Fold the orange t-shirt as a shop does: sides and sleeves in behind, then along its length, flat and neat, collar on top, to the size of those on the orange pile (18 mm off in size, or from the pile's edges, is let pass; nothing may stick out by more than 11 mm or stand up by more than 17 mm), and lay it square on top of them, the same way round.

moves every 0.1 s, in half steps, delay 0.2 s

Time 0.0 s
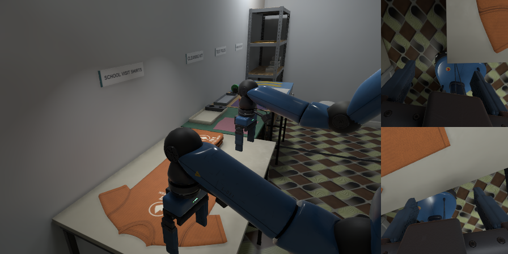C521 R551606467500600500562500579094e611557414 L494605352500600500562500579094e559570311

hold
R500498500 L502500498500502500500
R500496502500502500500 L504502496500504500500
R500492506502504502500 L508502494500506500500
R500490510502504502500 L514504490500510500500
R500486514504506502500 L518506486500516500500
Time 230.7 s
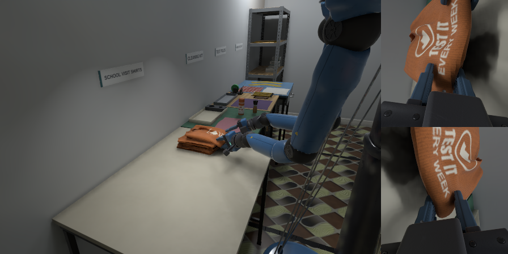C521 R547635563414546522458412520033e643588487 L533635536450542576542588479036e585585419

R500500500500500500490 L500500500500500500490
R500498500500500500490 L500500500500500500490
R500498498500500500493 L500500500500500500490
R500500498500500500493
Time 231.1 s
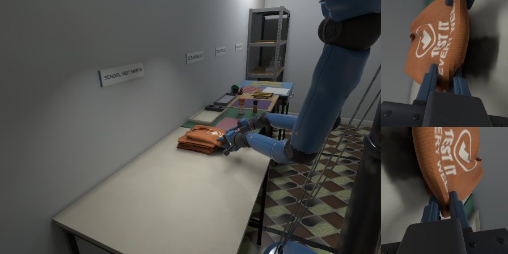C521 R547635563414546522458412520014e643588487 L533635536450542576542588479026e585585419

R500500500500500500493 L500500500500500500491
L500500500500500500491
R500500500500500500494 L500502500500500500491
hold
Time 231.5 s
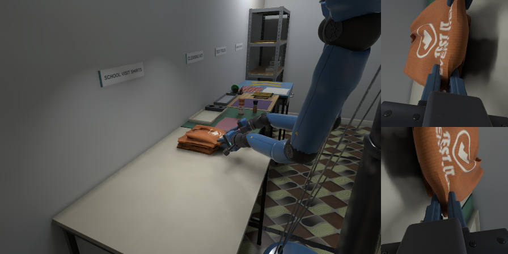C521 R547635563414546522458412520008e643588487 L533634536450541576542588480017e585585419

L500500500500500500493
L500502498500500500494
L500504500500500498495
L500506500498500498495
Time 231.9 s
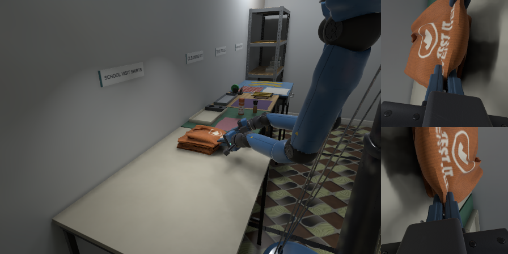C521 R547635563414546522458411520008e643588487 L533634536450541576542589480010e585585419

hold
hold
hold
hold
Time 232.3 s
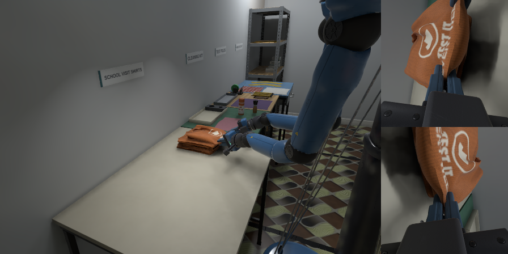C521 R547635563414546522458411520008e643588487 L533634536450541576542589480010e585585419

R498498502 L500502500
R496496504500500498500 L498500500
R494492504 L496496500498498498500
R492486504500500498500 L494490502
R490480506498502498500 L492482504496498498500
R488476508498502496500 L488478504496496498500
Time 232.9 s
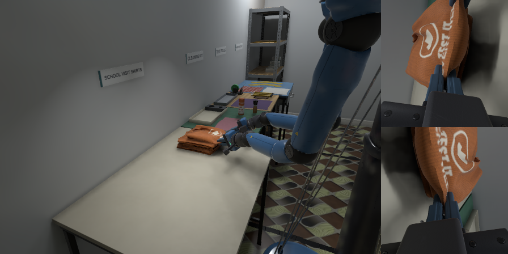C521 R546634563414547522457412520008e643588488 L532633536450541576542588480009e585585419

R486472510500502496500 L486472506496496498500
R486470510500502496500 L484468506496496498500
R484468510500502496500 L482464506496494498500
R480464510500502496500 L480464506496494498500
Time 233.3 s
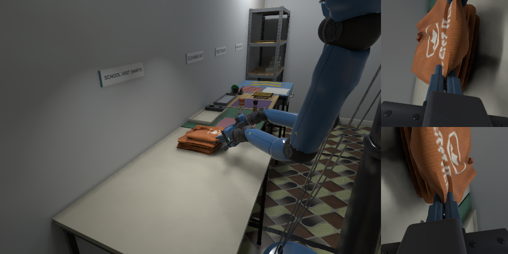C521 R543628565416549523455413521008e642588489 L529628537449545573544587478009e584585420

R476462512498502496500 L476462508496496498500
R474460514498502496500 L472460510496496496500
R470460516500502496500 L470460512496496496500
R468460516500502494500 L468460512496496496500
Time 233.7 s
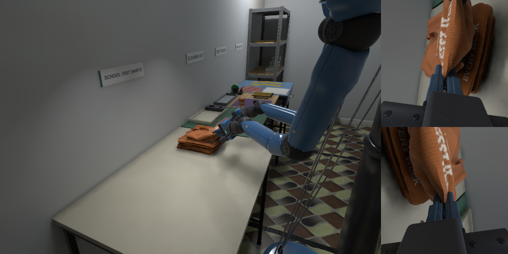C521 R539621567418552524453415523008e640588492 L525621538447547570546586477009e583584422

R466460518498502494500 L466460514496496496500
R462458518498502494500 L462458514496496496500
R460460518498500494500 L458458514496496496500
R458460520498500494500 L458460516496498496500
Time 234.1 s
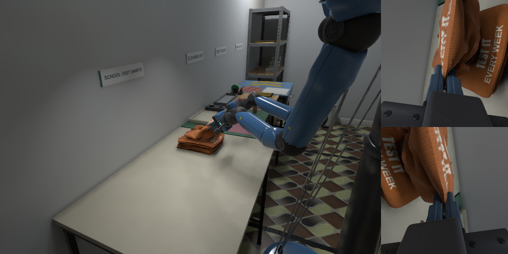C521 R532612571420555525450417524008e634588498 L518612541447551567550583476009e580582427

R456460520498502494500 L456460518496498494500
R456462520498502494500 L456462518496498494500
R456462520498500494500 L454462518496498496500
R454462520498500494500 L454462518496498496500
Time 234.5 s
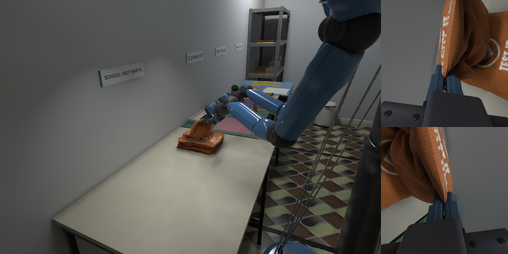C521 R523604575423559525447419526008e625587507 L509603545447555565553581474009e574578435

R454462520498500494500 L454462518496500494500
R456464520498500494500 L454462520498500494500
R456464520498502496500 L454464518498498494500
R458466518498502496500 L458466518496498496500
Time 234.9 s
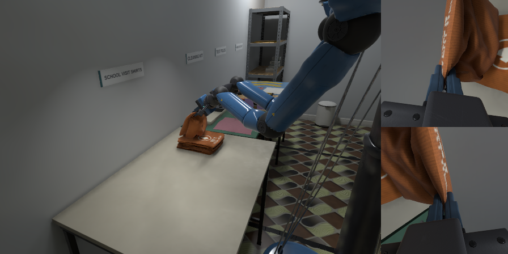C521 R512595580426563524443423527008e611582517 L498594550449560562557577472009e565570445

R460466518498500494500 L460466518496500496500
R460466518498500494500 L460466516498500496500
R462468516498502496500 L462468516498500494500
R464470516498502496500 L464470514
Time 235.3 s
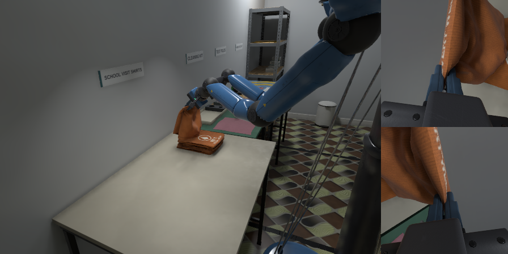C521 R502587584429566523440425529008e601575524 L488587554451563561560575471009e558562452

R466472516498500496500 L466472514498498496500
R470474514498500496500 L468474514498498496500
R472476512500500496500 L472474512498500496500
R474476512500500496500 L474476510
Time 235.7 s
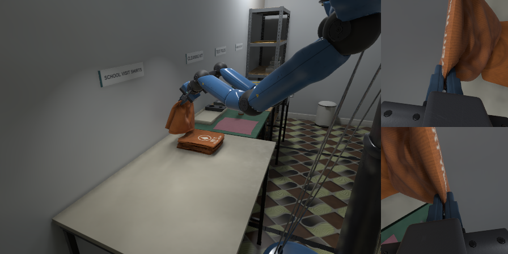C521 R495582587431569523438428530008e594570528 L481581557453565560562573470009e553555456

R478480510 L476480510498500498500
R482482508498500498500 L480484508
R484486508 L486486506498498498500
R488488508500502498500 L490488506
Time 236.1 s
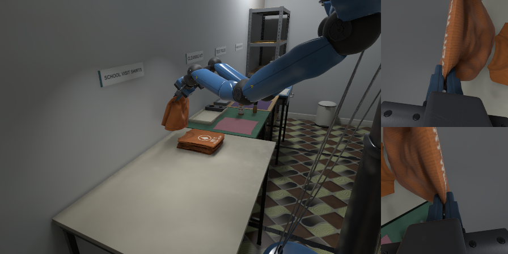C521 R489577590433570522436429530008e588565532 L475577559454567559564571469009e548546460

R494492504 L492490504500500498500
R496494502 L494494500
hold
hold
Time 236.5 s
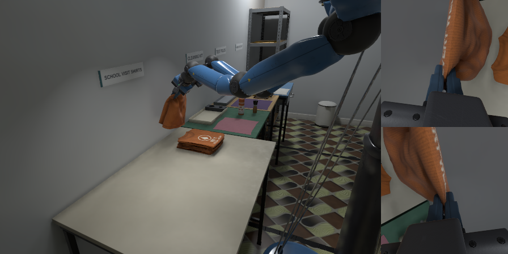C521 R486575591434572522435430531008e585561534 L472574561455568558565570469009e545541462

hold
hold
hold
hold
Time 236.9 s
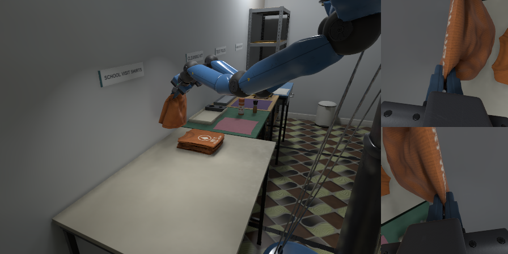C521 R486575591434572522435430531008e585561534 L471574561455568558565570469009e545540462

L502498500
hold
hold
hold
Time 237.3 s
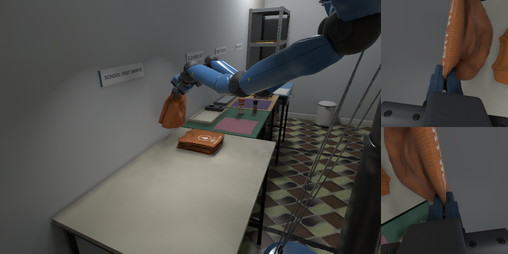C521 R486575591434571522435430531008e585561534 L472574561455568558565570469009e545540462

hold
hold
hold
hold
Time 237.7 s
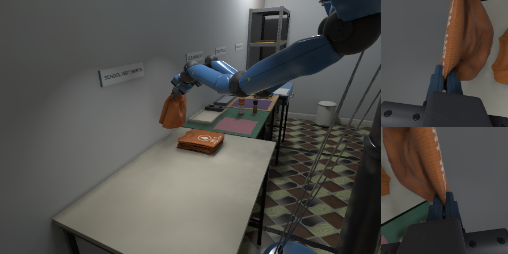C521 R486575591434571522435430531008e585561534 L472574561455568558565570469009e545540462

hold
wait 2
L502500500
R502502498 L502504498
R504506498 L502506498
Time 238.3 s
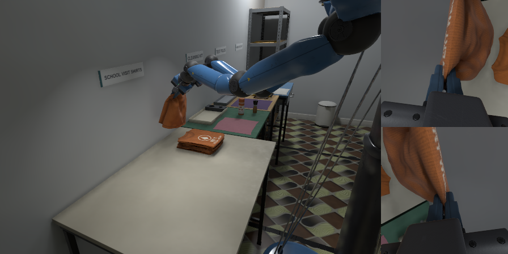C521 R486575591434571522435430531008e585561534 L472574561455568558565570469009e545540462

R504510498 L504510496500500502500
R506514498500500502500 L506512496
R508516496502500502500 L508516496502500502500
R508518496502500502500 L508520496502500502500
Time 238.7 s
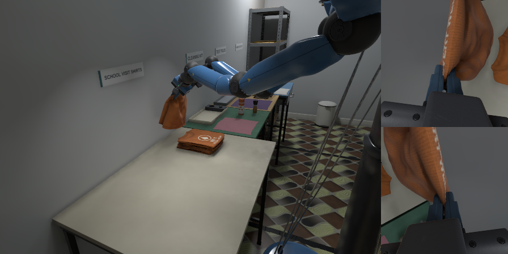C521 R486576591434572522435430531008e586562533 L472576561455568558564570469009e545542462

R510522496502500502500 L510524494
R512524496502500504500 L510522494502500504500
R512528494 L512528492
R514528494502500504500 L514528492502500504500
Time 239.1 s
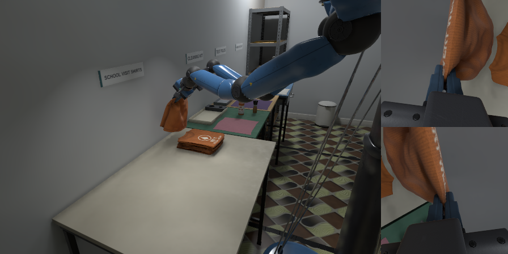C521 R488581590432570523437428530008e590566531 L474581560453566559563571470009e548547460

R516528494502500504500 L516528492502500504500
R520530492502500504500 L520530490502500504500
R522530490502500504500 L520528490502500504500
R524530488502500504500 L524530486502500504500
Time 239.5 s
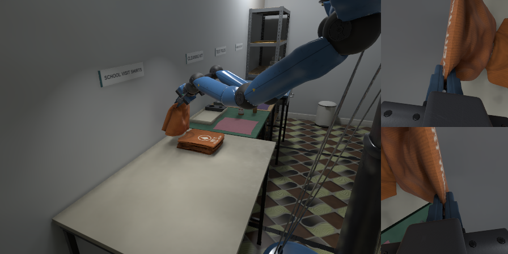C521 R491588589430567524439426529008e594571528 L477587558451564560561574471009e551553457

R526528486502500504500 L526530484502500504500
R530528486502500504500 L530528484502500504500
R534528484502500504500 L532526484502500504500
R536528482502500504500 L536528482502500504500
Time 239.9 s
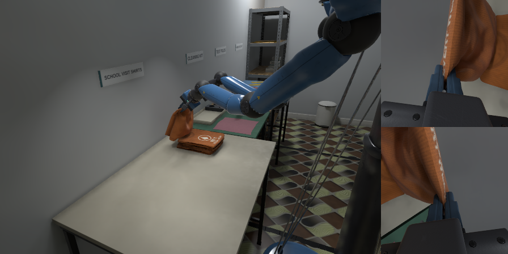C521 R496594587428565525441424528008e599575524 L482593556450562560559576471009e555559453

R536526482502500504500 L536526482502500504500
R538526484502500504500 L538526482502500504500
R538526482502500504500 L538526482504500506500
R538528482502500506500 L536528480504500506500
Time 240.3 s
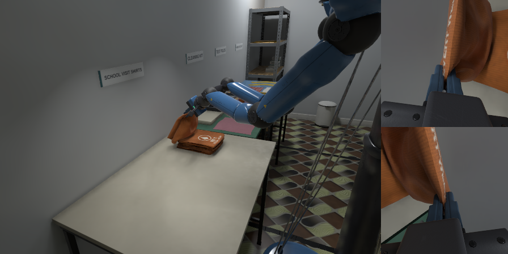C521 R503600583426562526443422527007e608580519 L489599552448559561556578472009e561566448

R536528482504500506500 L536528480502500506500
R536528482504502506500 L536528482502500506500
R536528484502502506500 L536528482504498506500
R534530484502500506500 L534530484504500504500
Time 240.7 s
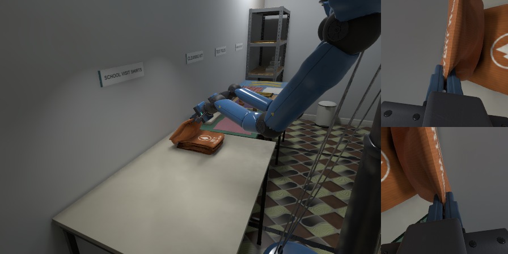C521 R512606579424559527447419525007e617584512 L497606548446556563553581474009e568573441

R532530484502500504500 L532530484502500506500
R532530484504500504500 L532530484502500506500
R532530486504500506500 L532530484504500506500
R530530486502500506500 L530528484504500506500
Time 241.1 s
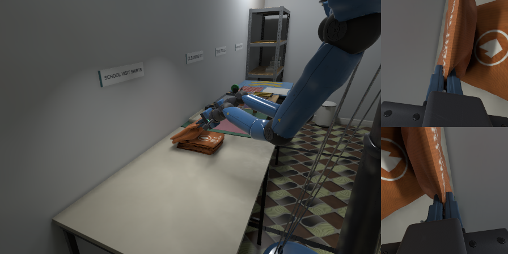C521 R519613575422555528450417524007e625587506 L505612545443552564550583476009e573578435

R528528486502500506500 L528528484502500506500
R528526486504500506500 L528528486502500506500
R528528488504500506500 L526528486504500504500
R526526488 L526524488502500504500
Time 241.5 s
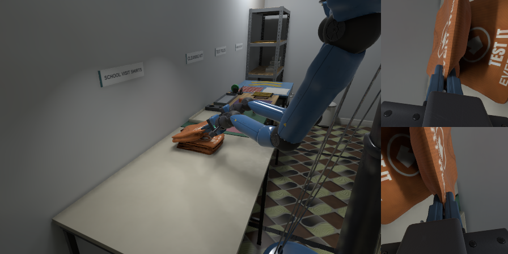C521 R526619572419551529454414523007e631588500 L512619541441549565546586477009e578581430

R524524488502500504500 L526524488502500504500
R524522490502500504500 L522522488502500504500
R522520490502500504500 L522520488502500504500
R520516490502500504500 L520516490502500504500
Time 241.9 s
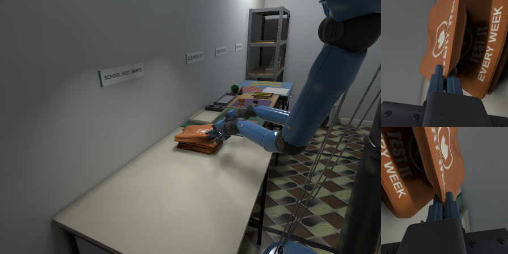C521 R532626569417548530457412520007e637588495 L518625539439545565543588479009e581583426

R518514492 L518516492502500504500
R516514494500500502500 L516514492
R514512494 L514512492502500502500
R512510494502500502500 L510510494
